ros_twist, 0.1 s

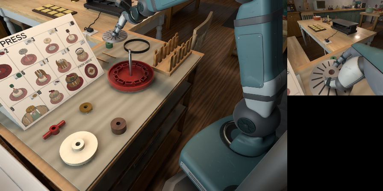R 695 119 203, 35 54 -77, 84 -55 0, 19, tips 15 23 124, 15 69 125, 6 45 63. Base. Camera -62 453 572, 61 -40 -68, -54 -84 0

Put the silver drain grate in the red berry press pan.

twist: {linear: {x: -0.248, y: -0.025, z: 0.062}, angular: {x: 0.00, y: 0.00, z: 0.00}}
gripper: {position: 0.004}
thumb: {thumb_x: 0.000, thumb_y: 0.000, thumb_z: 0.000}
index: {index_x: 0.000, index_y: 0.000, index_z: 0.000}
middle: {middle_x: 0.000, middle_y: 0.000, middle_z: 0.000}
cmd_vel: {linear: {x: 0.000, y: 0.000}, angular: {z: 0.00}}
